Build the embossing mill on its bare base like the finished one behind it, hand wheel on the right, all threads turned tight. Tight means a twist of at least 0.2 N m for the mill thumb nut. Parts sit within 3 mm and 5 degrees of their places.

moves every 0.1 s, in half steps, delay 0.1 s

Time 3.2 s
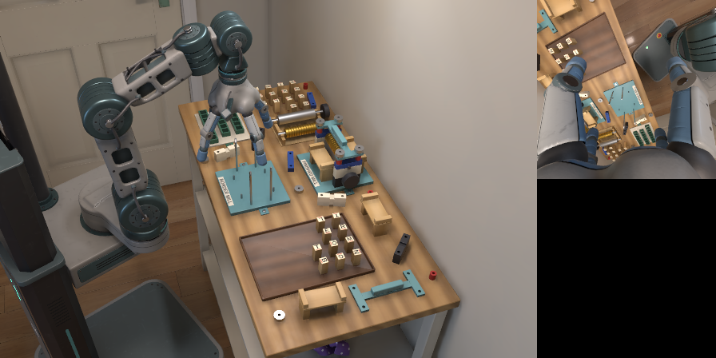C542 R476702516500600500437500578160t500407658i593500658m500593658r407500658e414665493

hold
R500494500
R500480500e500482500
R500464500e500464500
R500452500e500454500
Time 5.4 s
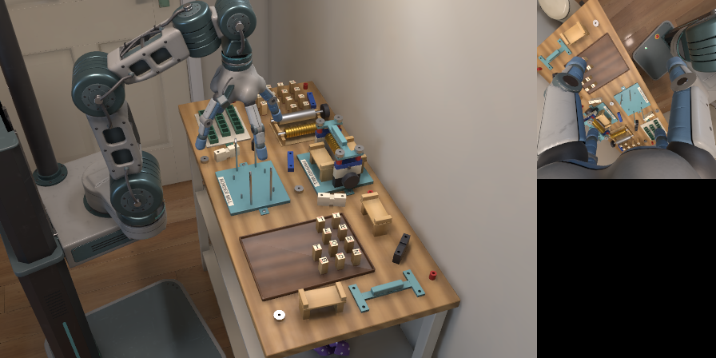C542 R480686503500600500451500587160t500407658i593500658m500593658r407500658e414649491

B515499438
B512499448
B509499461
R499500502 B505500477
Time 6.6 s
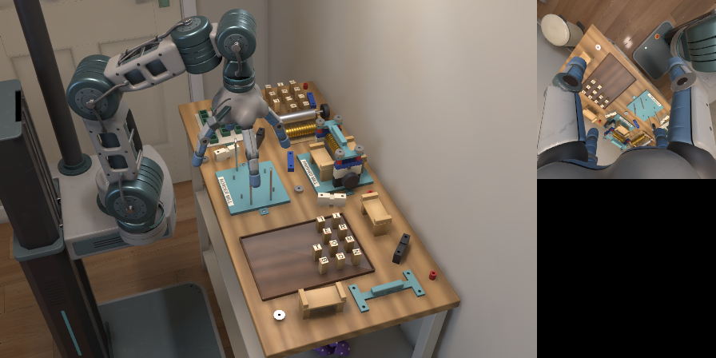C542 R481687487500600500470500595160t500407658i593500658m500593658r407500658e414649488

R503540583500496500500t500511500i489500500m500489500r511500500
R503552607500496500500t500511499i490500499m500490499r510500499
R504558620500496500500t500511500i489500500m500490500r510500500
R504560624502494501500t500511500i489500500m500489500r511500500
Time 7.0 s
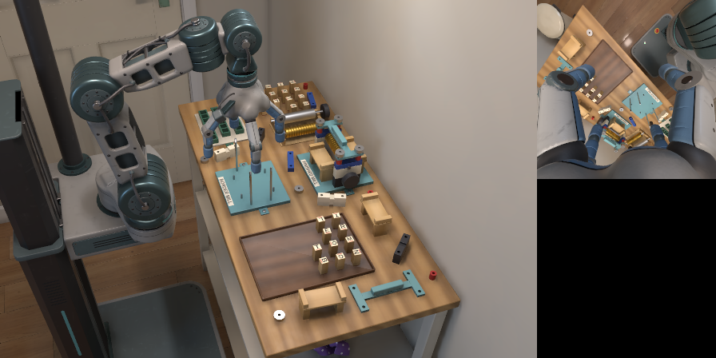C542 R482696505500600499468501595135t500424658i578500658m500578658r422500658e414650488

R505562627t500512500i489500500m500489500r511500500
R505562627502496501500t500511500i489500500m500489500r511500500
R505560627501494498500t500511500i489500500m500489500r511500500
R503558628501494498500t500512500i489500500m500489500r511500500
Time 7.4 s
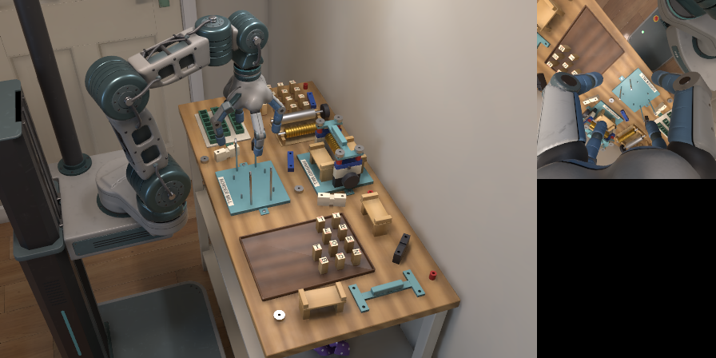C542 R483709531499600499465500594107t500438658i565500658m500565658r435500658e423650489

R503558626503496499500t500512500i489500500m500489500r511500500
R503560626502496501500t500512500i488500500m500488500r512500500
R505562627502494501500t500512500i488500500m500488500r512500500
R505562627t500512500i488500500m500488500r512500500
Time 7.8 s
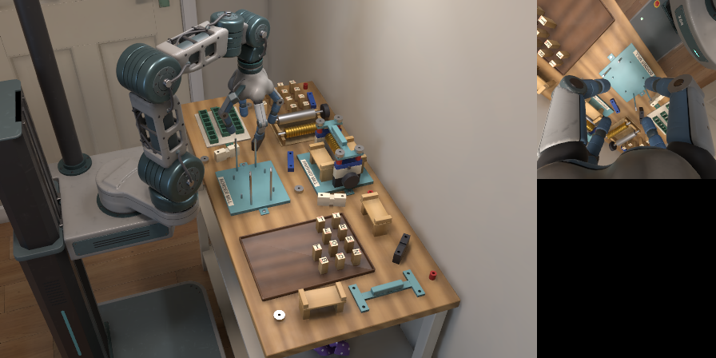C542 R484721557500600499462501592079t500453658i551500658m500551658r449500658e437649500

R506562625503496499500t500512500i487500500m500487500r513500500
R506562625503496499500t500506500i487500500m500487500r513500500
R505568623503494499500t500504500i494500500m500494500r506500500e549524604
R505576616i498500499m500498499r502500499
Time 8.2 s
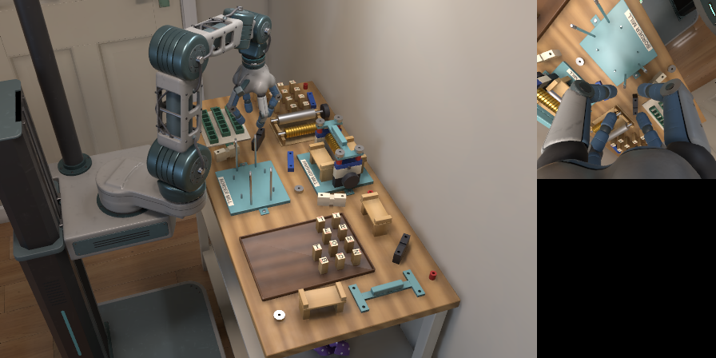C542 R486734583500600499459501591051t500466658i536500658m500536658r464500658e449650521

R503592594503496499500t500505499i494500498m500494498r506500498
R505600579t500501500i497500500m500497500r503500500
R505590558502498501500t500499500
R505568541
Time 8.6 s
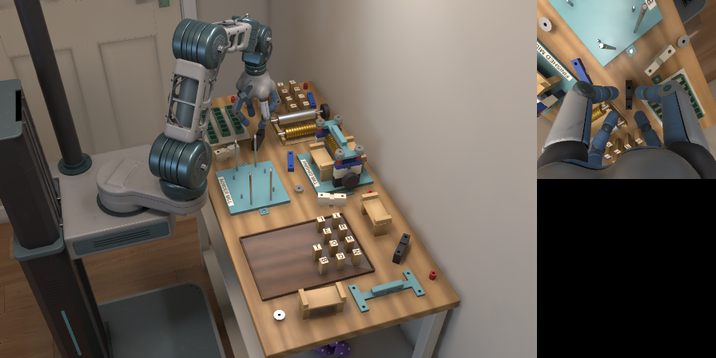C542 R486753602500600499456501590045t500469657i532500657m500533657r467500657e458656541

R504546527
R501528518503500499500
R501512507
hold
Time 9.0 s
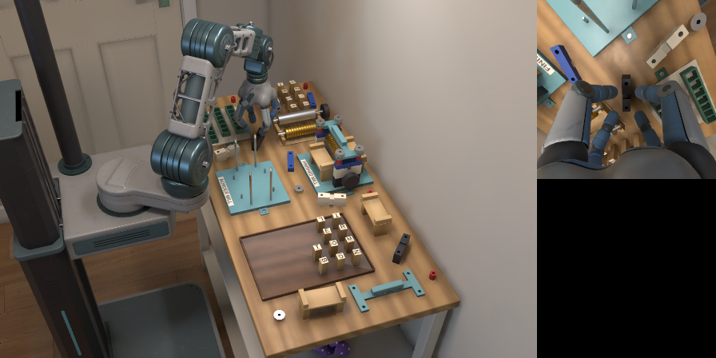C542 R487761607500600499456500590047t500467658i533500658m500533658r467500658e461661550

hold
hold
hold
R499518502
R501536503
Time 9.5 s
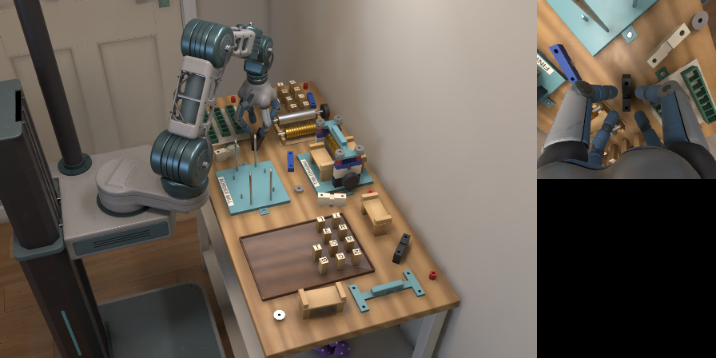C542 R487762607500600500456500590047t500467658i533500658m500533658r467500658e461661550

R501544503
R502538501t500505500i494500500m500494500r506500500
R500526500
R500518500t500505500i494500500m500494500r506500500
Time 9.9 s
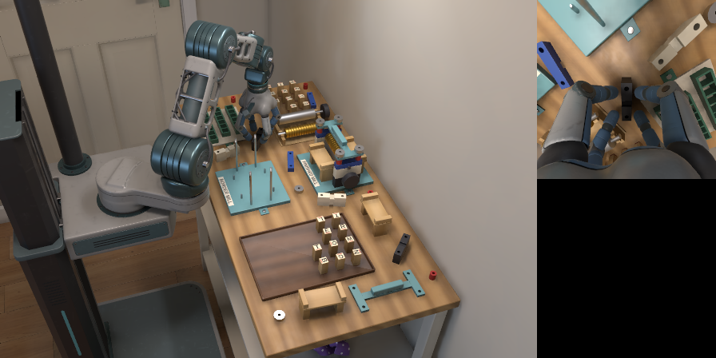C542 R487770607500600500456500590041t500470658i530500658m500530658r470500658e462664553

Rt500505500i495500500m500494500r506500500
Rt500502499i496500498m500496498r504500498
Rt500508497i488500495m500488495r512500495
Rt500511495i482500492m500482492r518500492
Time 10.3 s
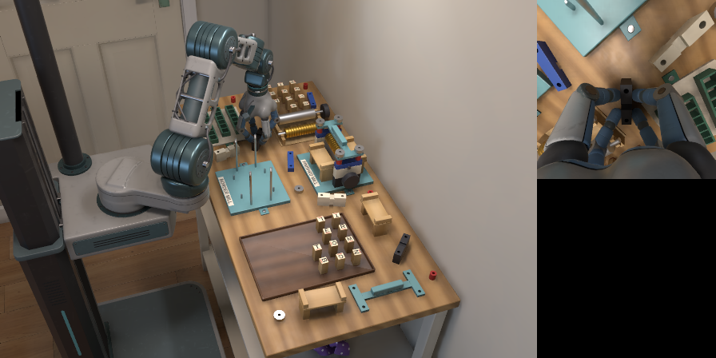C542 R487771607500600500456500590031t500474657i525500658m500525658r475500658e463664554

Rt500514494i479500490m500479490r521500490
R501486498t500514494i479500490m500479489r522500489
R500464496t500513494i481500490r521500489
R500434485500504500500t500512494m500481490r520500490
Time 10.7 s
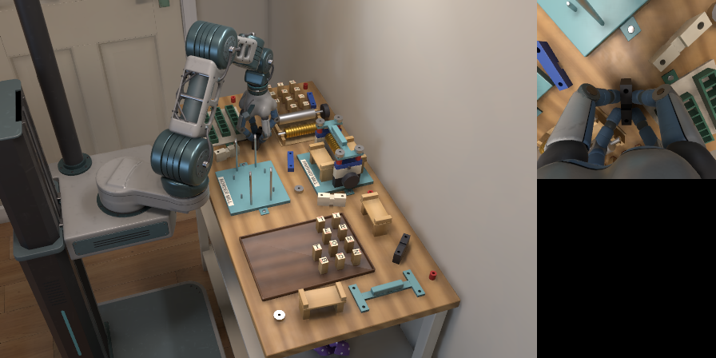C542 R487770607500600500456500590026t500477656i521500656m500522656r478500656e463664554

R501410466500514500500t500511495i482500491m500482491r519500491
R502396451500520500500i483500491r518500491
R503390443500524500500
R504396435499526502500
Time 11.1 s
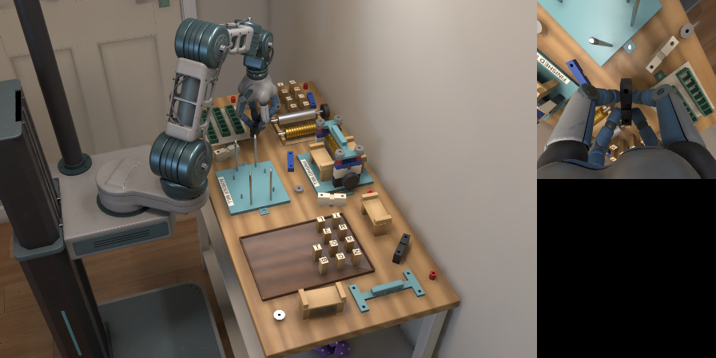C542 R488751600501600501465500594026t500477656i522500656m500522656r478500656e459657543

R503408422499532502500
R504434403497538501500t500510495i483500492m500483491
R505466386497544501500
R506488377499550502500
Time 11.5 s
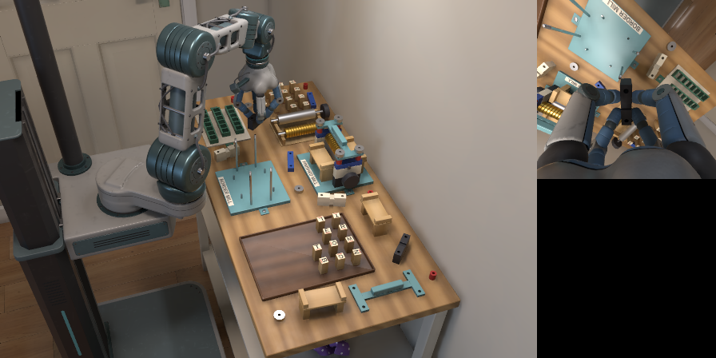C542 R488734583500600500489500599026t500477656i522500656m500522656r478500656e452651525

R507496374500552500500t500511495i482500491m500482491
R507496376498550499500t500512495m500481490r520500490
R506496384497546501500i481500490
R506496399499540502500
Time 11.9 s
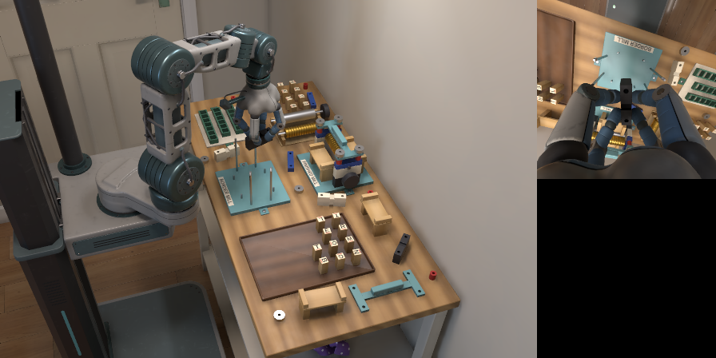C542 R489733557501600501525499597026t500477656i521500656m500522656r478500656e443649507

R504498420499532502500
R503498445497522501500
R501498466498514499500t500511495i482500491m499482491r519500490
R501498481498508499500
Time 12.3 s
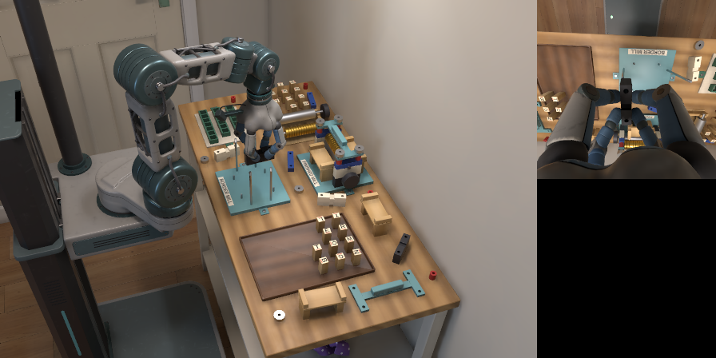C542 R489733542500600500544500590026t500477656i521500656m500522656r478500656e435648499

hold
hold
hold
R500500500
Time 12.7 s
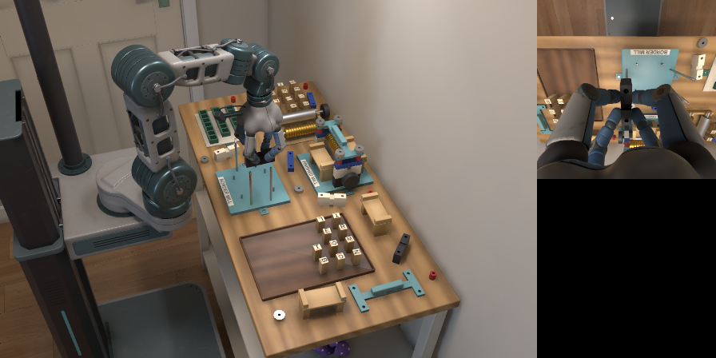C542 R489733540500600500546500589026t500477656i521500656m500522656r478500656e434649498

hold
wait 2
R502518501502502501500
R504534501501502503500
R504536501
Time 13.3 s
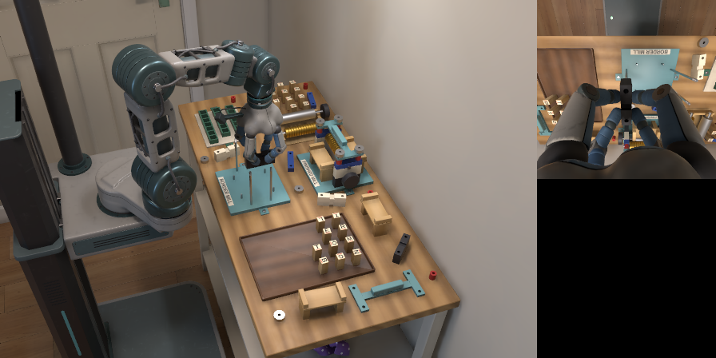C542 R490735540500600500547500588026t500477656i521500656m500522656r478500656e435648498

R501526503
R499526502
R498534499
R500554500
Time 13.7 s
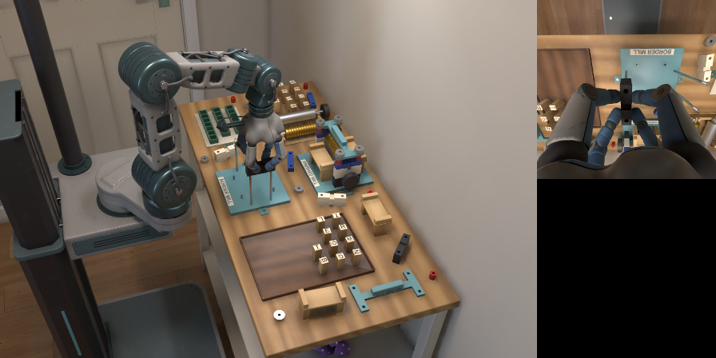C542 R490741540499600500547500588026t500477656i521500656m500522656r478500656e437648500

R500570500
R500578500
R500578500e536512523
R500572500
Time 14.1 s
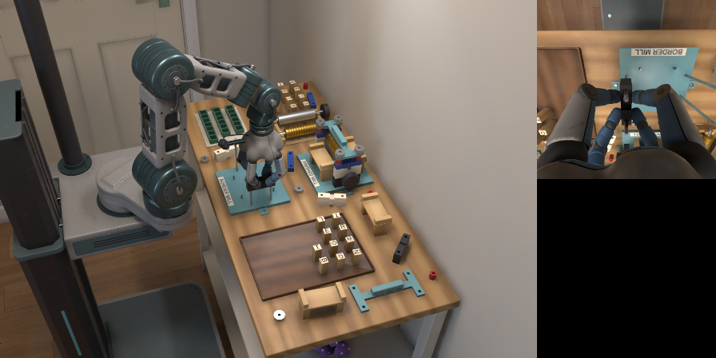C542 R490754540499600500547501588026t500477656i521500656m500522656r478500656e443649504

R499562497t500508497i487500494m499486494r514500494
R500544500t500503499i495500498m500495498r505500498
R500528500t500499500i501500500m500501500r499500500
Rt500497500i503500500m500503500r497500500
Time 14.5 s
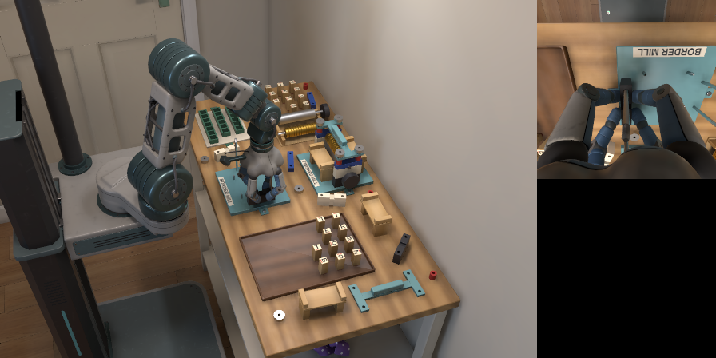C542 R490767541499600500547501588027t500477656i522500656m500523657r477500657e450652509

R500502500t500495500i505500500m500505500r495500500
R500500500t500493500i508500500m500507500r493500500
Rt500494500i507500500m500507500r493500500
Rt500497501i505500501m500504501r496500501
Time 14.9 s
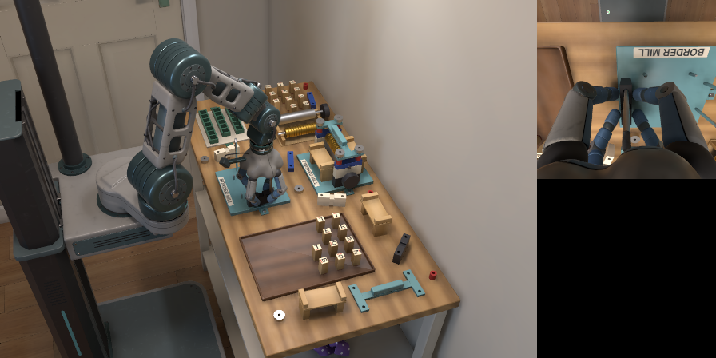C542 R490769540499600500547500588038t500471657i527500657m500528657r472500657e451652509

R500484500i502500501
R500458500
R503424499t500487500i513500500m500513500r487500500
R505392498t500479500i521500500m500521500r479500500
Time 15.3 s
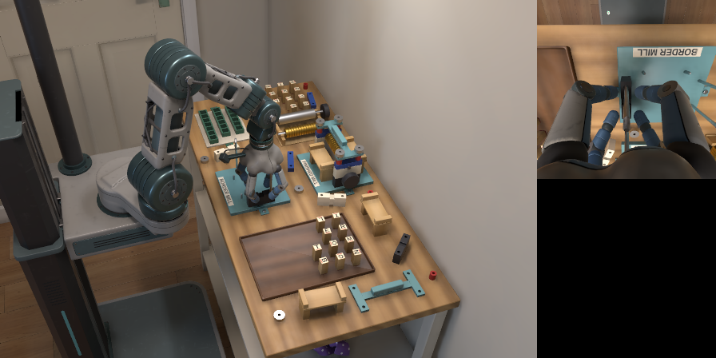C542 R490763540499600500547500588046t500467658i532500658m500532658r468500658e448651508

R522382489i518500500
R546394477498502499500
R577426464
R605466454497500497500
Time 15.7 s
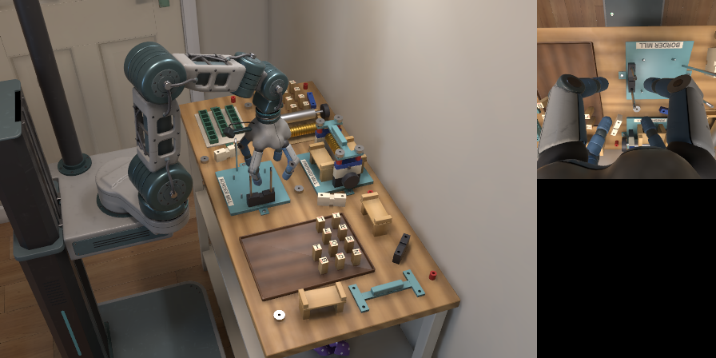C542 R494743538500600500548500588084t500448657i551500658m500551658r449500658e440649501

R621498445
R624518442498500495500
R625528440496500494500
R624534442496500494500
